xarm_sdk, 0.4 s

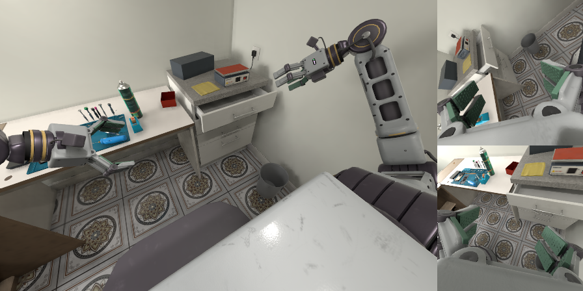R 454 -533 1093, 63 41 -67, 16 -90 -40, 112. L 477 48 1028, 22 -76 -62, -89 10 -44, 112. Camera 93 -42 1340, 59 -34 -73, -50 -87 0
right.set_servo_cartesian([453.7, -532.7, 1092.7, -149.0, -39.0, -10.7])
right.set_gripper_position(850)
left.set_servo_cartesian([477.2, 48.4, 1028.2, -144.8, -41.0, -121.0])
left.set_gripper_position(850)

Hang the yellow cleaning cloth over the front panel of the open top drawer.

right.set_servo_cartesian([473.7, -529.7, 1086.9, -148.7, -43.2, -12.3])
right.set_gripper_position(539)
left.set_servo_cartesian([477.4, 47.9, 1027.9, -144.8, -41.0, -121.0])
